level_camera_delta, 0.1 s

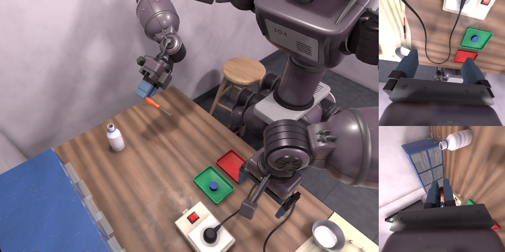R -152 492 565, -55 53 -64, 33 85 42, 11. L 157 496 237, -1 100 -1, -64 0 76, 94. Camera 1405, -1 75 66, 100 2 0

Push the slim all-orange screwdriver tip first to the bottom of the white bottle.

R472478488510481538490 L500500500500500500500
